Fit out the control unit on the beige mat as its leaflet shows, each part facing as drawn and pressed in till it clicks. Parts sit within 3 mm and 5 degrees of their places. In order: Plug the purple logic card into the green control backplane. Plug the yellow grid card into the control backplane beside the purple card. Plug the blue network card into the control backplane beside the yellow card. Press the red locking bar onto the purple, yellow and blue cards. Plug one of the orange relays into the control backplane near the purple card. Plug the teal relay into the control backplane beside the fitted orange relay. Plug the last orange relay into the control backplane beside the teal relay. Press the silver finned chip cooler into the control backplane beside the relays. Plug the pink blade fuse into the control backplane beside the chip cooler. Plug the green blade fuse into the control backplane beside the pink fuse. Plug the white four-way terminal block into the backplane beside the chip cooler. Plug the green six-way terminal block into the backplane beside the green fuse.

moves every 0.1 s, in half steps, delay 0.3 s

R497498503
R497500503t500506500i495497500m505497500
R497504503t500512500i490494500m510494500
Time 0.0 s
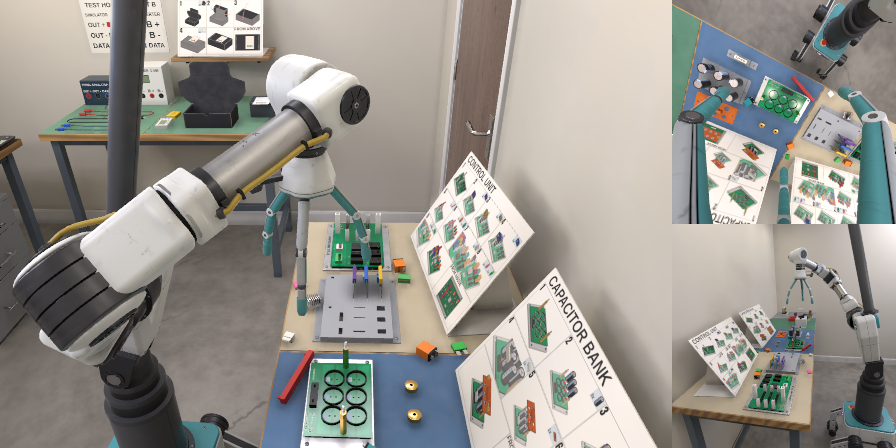C531 R491624415500600500511500599175t500404700i583548700m417548700e435585354

Rt500511500i490494500m510494500
R500502503t500511500i491495500m509495500
Rt500511500i490495500m510495500
Rt500511500i491495500m509495500
Rt500511500i491495500m509495500
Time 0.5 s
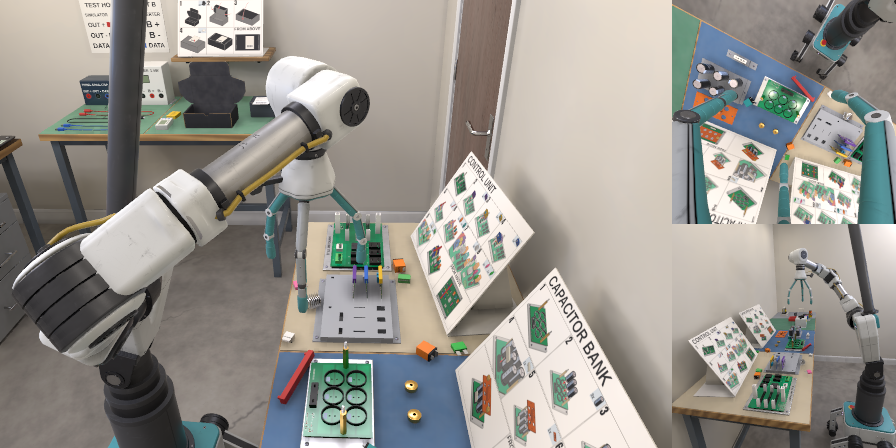C531 R491625415500600500511500599156t500415700i573542700m427542700e435585354

R497498503t500511500i491494500m509494500
Rt500511500i491494500m509494500
Rt500511500i490494500m510494500
R495496504t500511500i490495500m510495500
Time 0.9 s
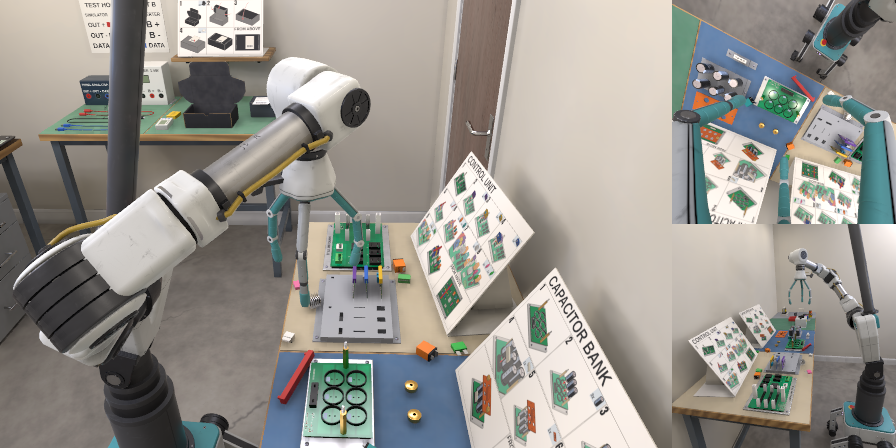C531 R491625415500600500511500599128t500430700i561536700m439536700e435585354

Rt500511500i490495500m510495500
R497496505t500512500i490494500m510494500
Rt500512500i490494500m510494500
Rt500512500i490494500m510494500
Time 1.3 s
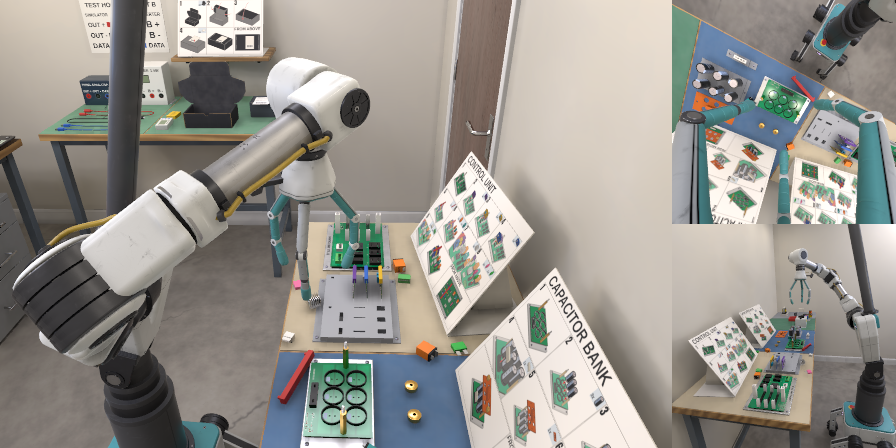C531 R491625415500600500511500599094t500448700i547527700m453527700e435585354

R497498503t500505500i489494500m511494500
Rt500506500i495497500m505497500
Rt500501500i499499500m501499500
R495490504t500507498i493496498m507496498
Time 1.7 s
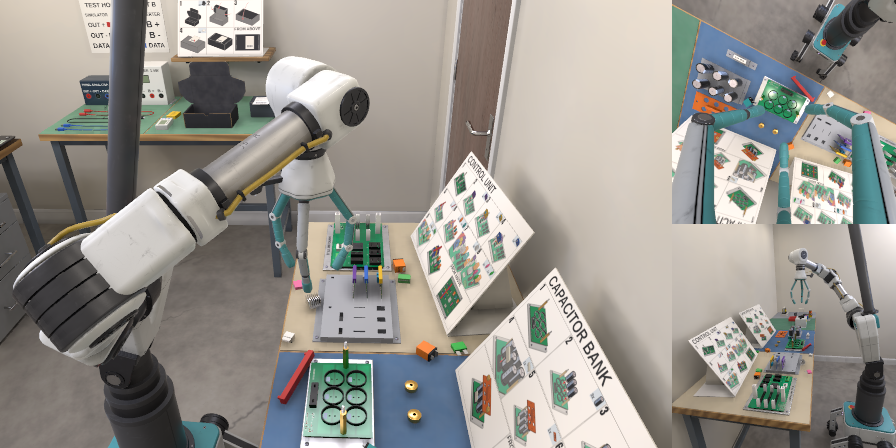C531 R491625415500600500511500599064t500463700i534520700m466520700e435585354

R493476503499500498500t500502500i498499500m502499500e511500494
R491456505t500505499i495497499m505497499e513492494
R490440503500500497500t500498501i502501501m498501501e516482497
R493434503e514474501
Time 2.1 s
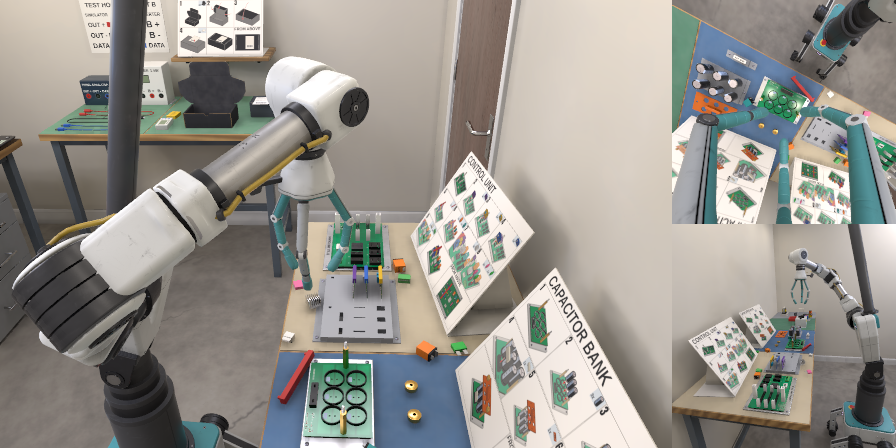C531 R490624415500600500511500599049t500469699i527515699m473515699e435585354

R497436503e509468505
R500442503e507466505
R498444504e505464506
R500446503e502464506
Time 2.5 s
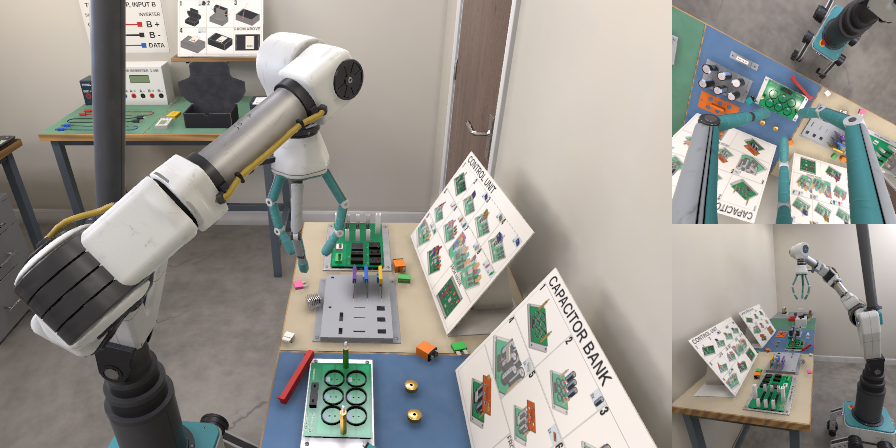C531 R489616415501600500511500599050t500468700i527516700m473516700e437582354

R500450503e502466506
R500456503e501468504
R500458503e500466503
R501454502e498460504
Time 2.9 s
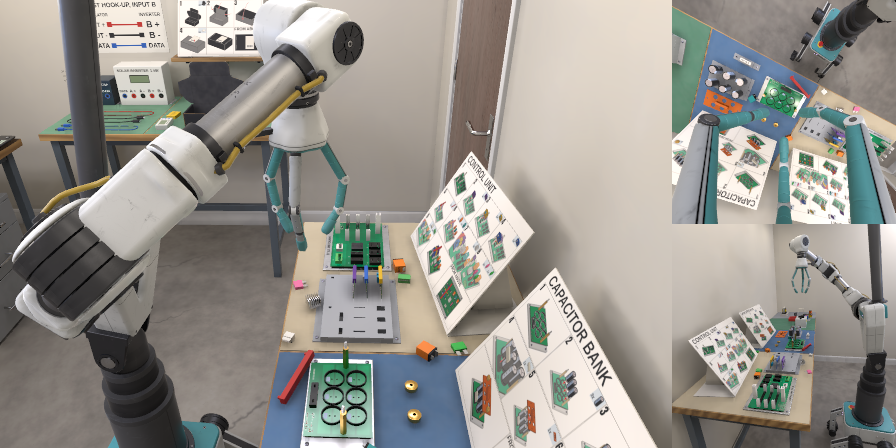C531 R489606415501600500511499599051t500468700i528516700m472516700e437575356

R501450502500500500500e497454505
R503454503e494454505
R503466503498500501500e496460501
R504482502e499478498
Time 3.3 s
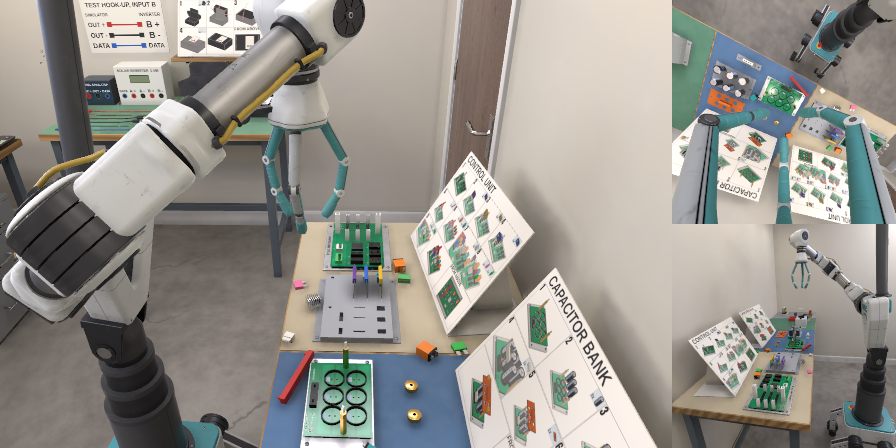C531 R489598415501600500511500599051t500468700i528516700m472516700e437568357

Re500492497
R500498503500500500500
R498498501
hold
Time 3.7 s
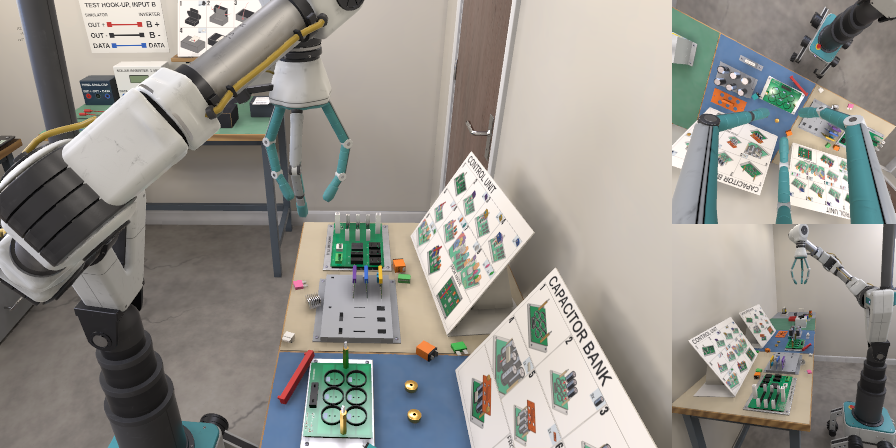C531 R490592415500600500511500599051t500468700i528516700m472516700e437561358

hold
B500502500
R498496504 B499507500
B498516500
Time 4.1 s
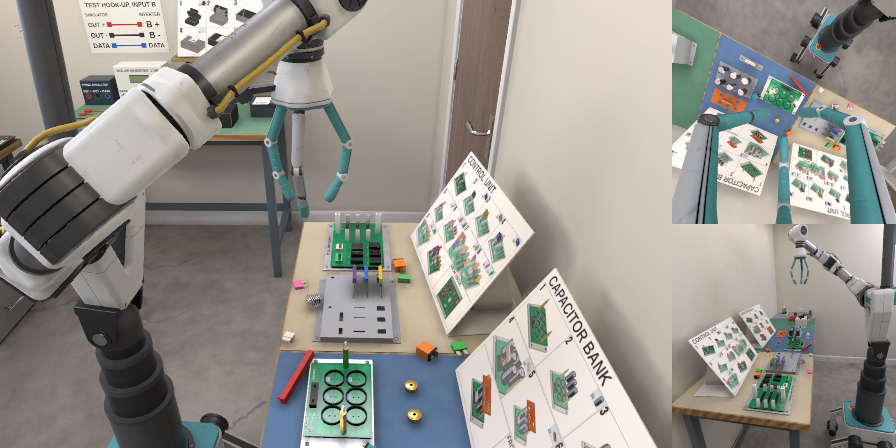C531 R491592415500600500511500599051t500468700i528516700m472516700e436561358

B497526500
B495536500
B494543500
B493550500
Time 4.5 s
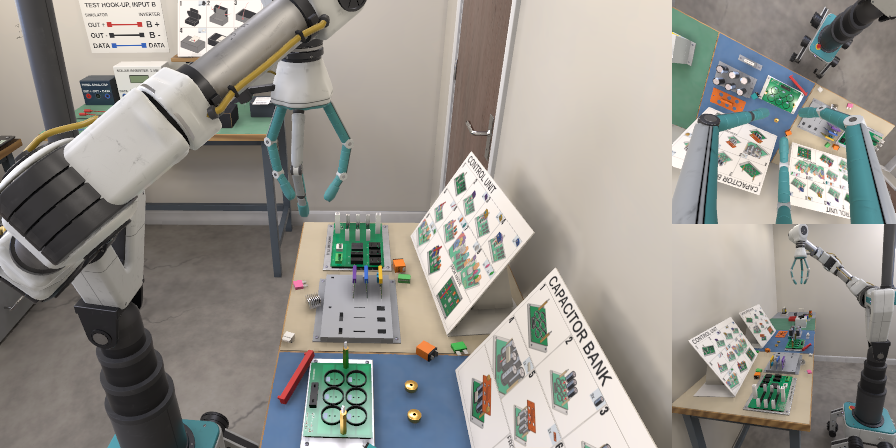C531 R490592417500600501511499599051t500468700i528516700m472516700e437560361

B493556500
B492561500
B491564501
B490567501
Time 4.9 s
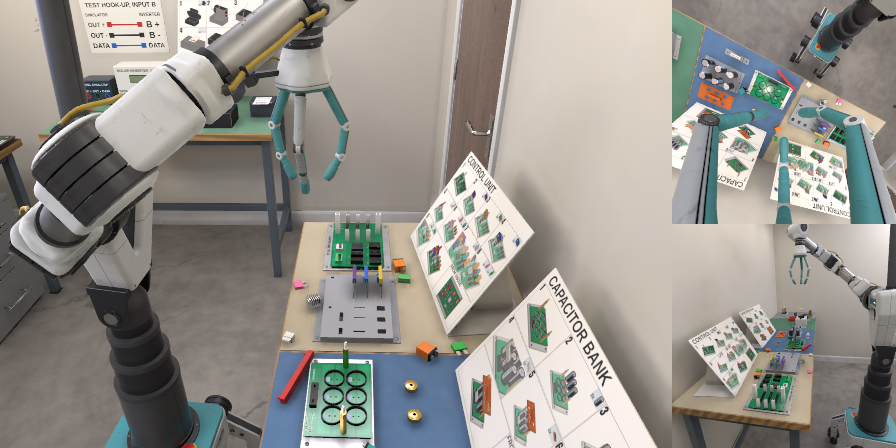C531 R490592439500600500511500599051t500468700i528516700m472516700e437560387

B491570500
B491571500
B491570500
B491567501
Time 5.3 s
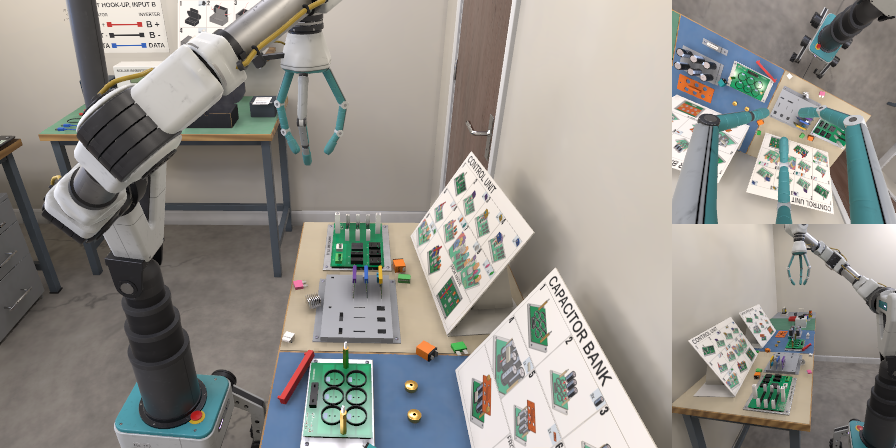C531 R489592464500600500511500599051t500468700i528516700m472516700e436560407

B491564501
B492560500
B493555500
B493548500
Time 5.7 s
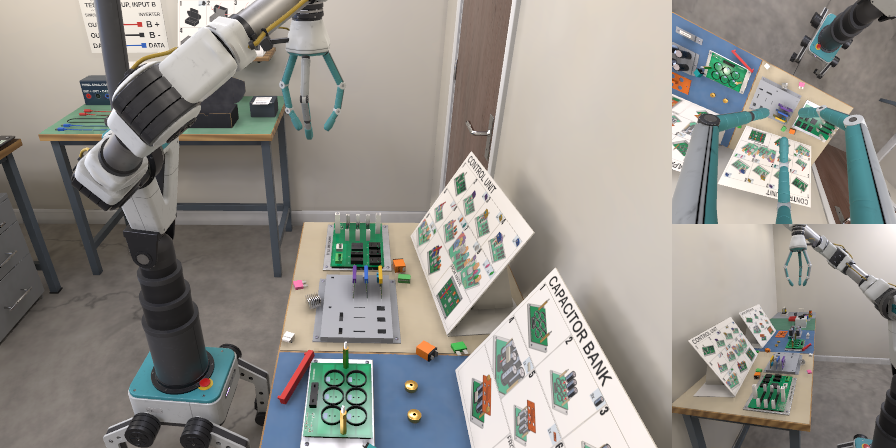C531 R489592494500600500511500599051t500468700i528516700m472516700e435560437

B494541500
B496533500
B497524500
B498515500
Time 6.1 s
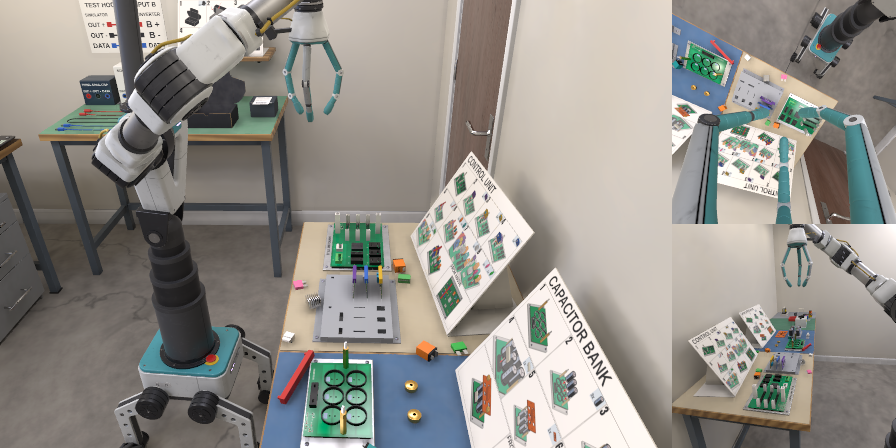C531 R488592518500600500510500599051t500468700i528516700m472516700e434561460

hold
hold
hold
hold
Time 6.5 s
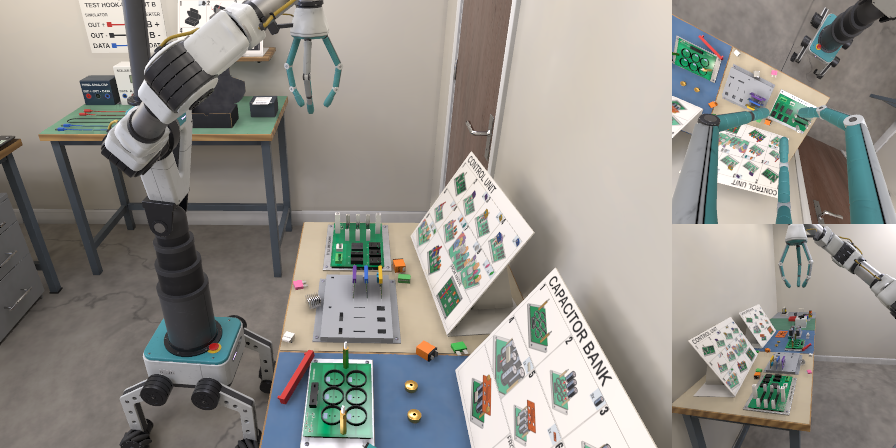C531 R488592530500600500510500599051t500468700i528516700m472516700e433561471

hold
hold
hold
hold
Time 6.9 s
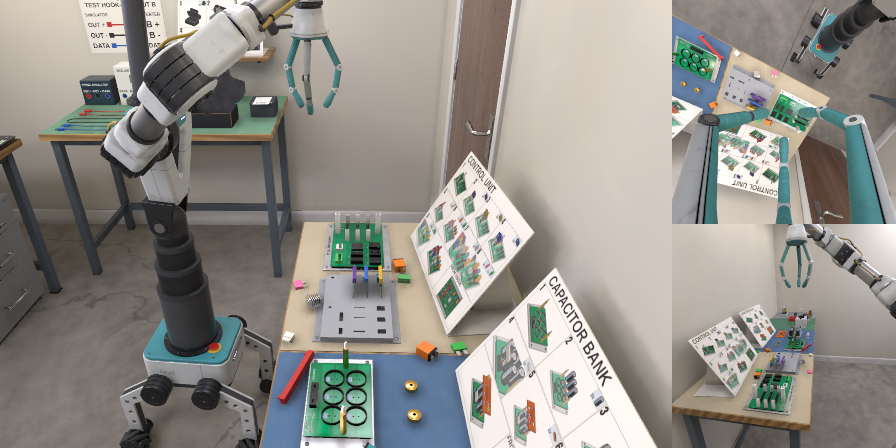C531 R488592528500600500511500599051t500468700i528516700m472516700e433561471

hold
hold
hold
R498500501500498500500
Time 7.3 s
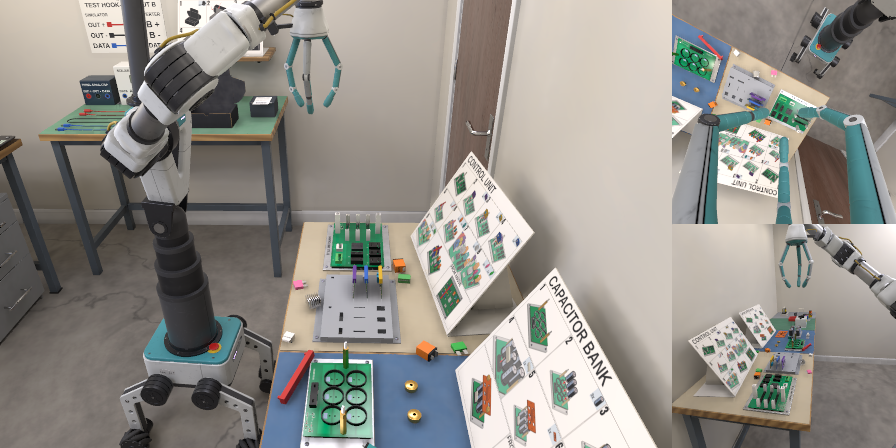C531 R488592529500600500511500599051t500468700i528516700m472516700e434561472

R504508499500492500500
R511520494500484500500
R520534486500476500500
R526546481502466499500e502528477
R531560475502456499500e501532473
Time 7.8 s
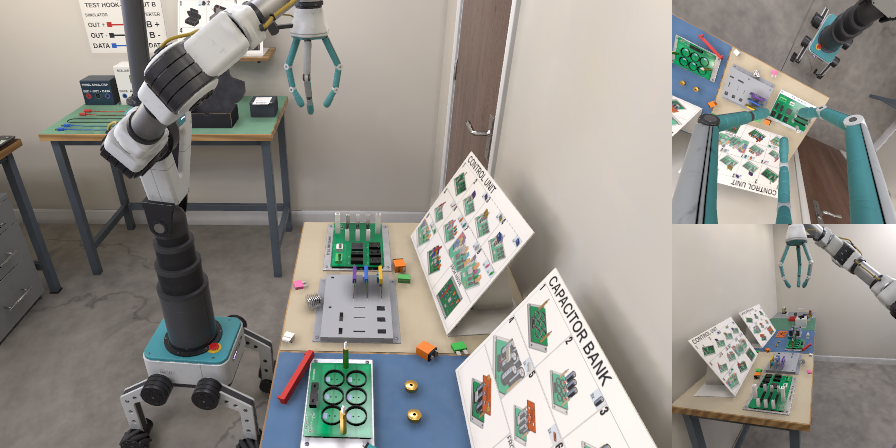C531 R488592529500600500509500600051t500468700i528516700m472516700e434561471

R535572470502448499500e503540469
R538584464502442499500e504546466
R540594460502436499500e504552463
R539604459500430497500e501554463
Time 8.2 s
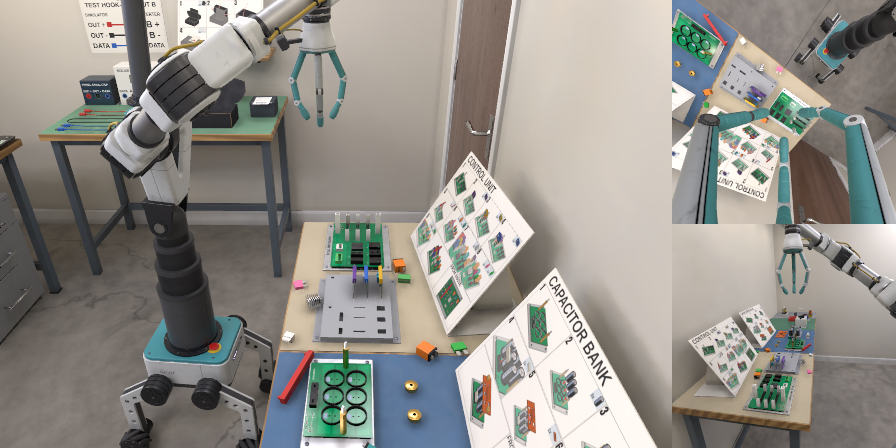C531 R493602525500600501487499599052t500468700i528516700m472516700e435567467

R534608457499426498500e501558463
R530612455499422498500e498560463
R525614454499422498500e495560463
R520612455499424498500e491558464
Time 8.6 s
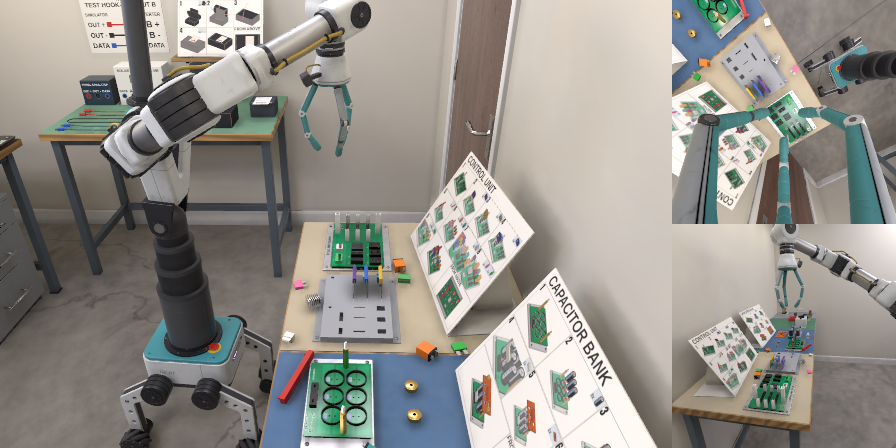C531 R499616519500600502456498590052t500468700i528516700m472516700e435573463

R513608459499426498500e488552466
R510602461499430498500
R504594463499436498500
R500582469499442498500
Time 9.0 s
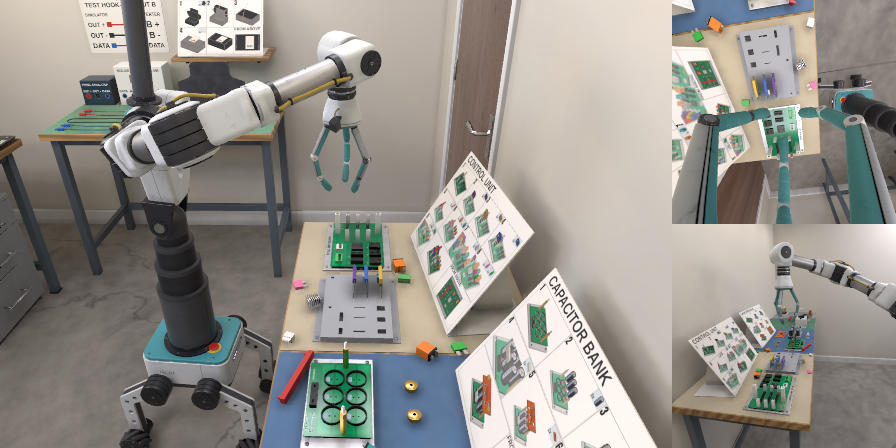C531 R504636510500600501421499561052t500468700i528516700m472516700e435582457

R497570474499452498500
R496556480499460498500
R496540485498470501500e492514491
R497524493500482500500e495510494
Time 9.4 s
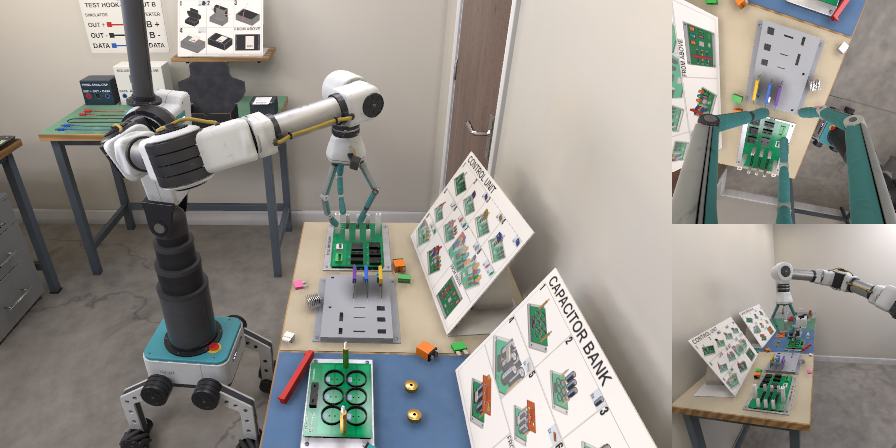C531 R506653503500600501403500526052t500468700i528516700m472516700e433591452

hold
hold
hold
hold
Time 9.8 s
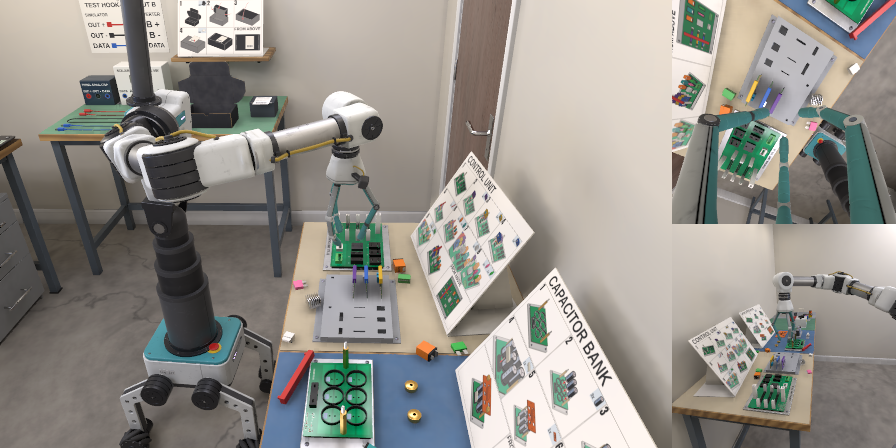C531 R505661500500600500400500506052t500468700i528516700m472516700e432594451

hold
hold
R500496503
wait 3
R506516501497498500500t500504500i497498500m503498500
R513536500t500509500i492496500m508496500
R517568502t500513500i489494500m511494500
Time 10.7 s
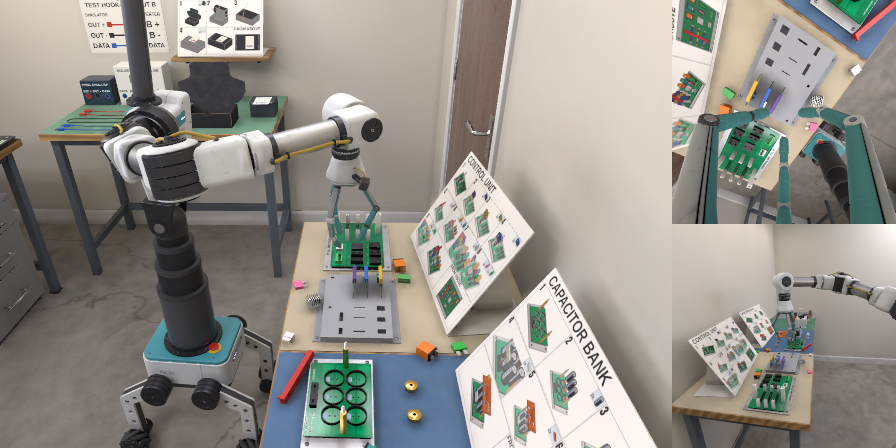C531 R505662500500600501400500505052t500468700i528516700m472516700e432594450

R516586500t500506498i493496498m507496498
R511586501t500502500i499499500m501499500
R506572501t500502500i498498500m502498500
R501544502t500511498i488493497m512493497
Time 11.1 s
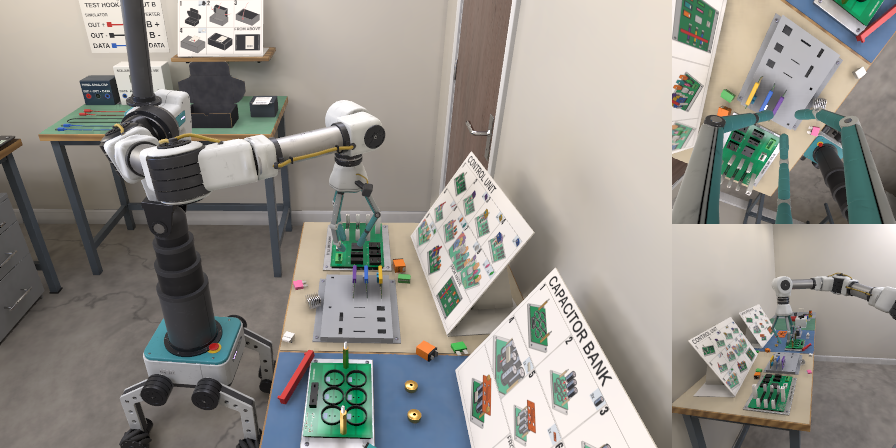C531 R508669500500600499400500504030t500479700i519511700m481511700e434598451

Rt500501500i499499500m501499500
R497502503i502502501m498502501
hold
hold
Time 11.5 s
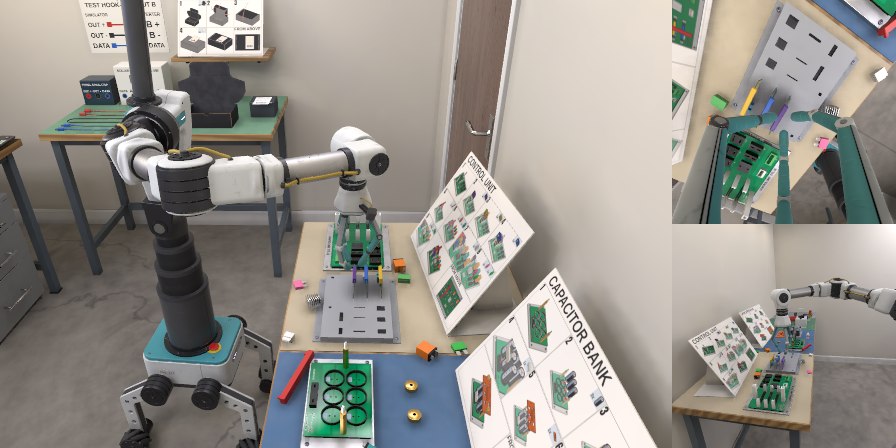C531 R509681500500600499400500504019t500484699i514507698m486508698e435602451

Ri501500500m499500500
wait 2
R501506502501500507500
R503516500502500512500e518502513
R503526500502500512500e523508515
